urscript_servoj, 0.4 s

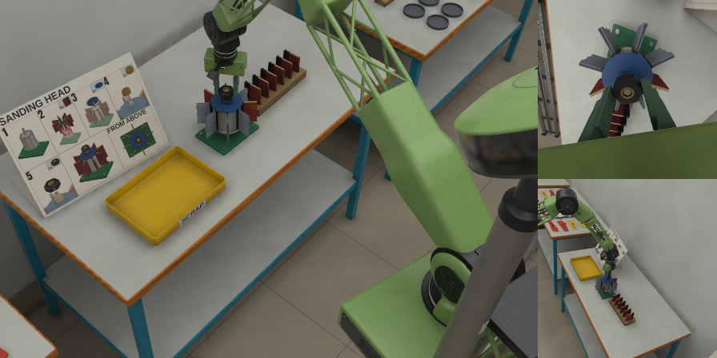R joints -1 56 88 0 36 43, 966 16 163, 0 0 -100, 67 74 0, 43. Torso joints 816. Base. Camera -320 775 1506, 53 -38 -76, -56 -83 3
servoj([-0.0179, 0.9696, 1.5381, 0.0016, 0.6299, 0.7500])
rq_move(150)
set_torso([0.816])
set_base([0.000, 0.000, 0.0000])

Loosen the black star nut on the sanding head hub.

servoj([-0.0173, 0.9689, 1.5370, 0.0051, 0.6331, 0.0963])
rq_move(169)
set_base([0.000, 0.000, -0.0001])
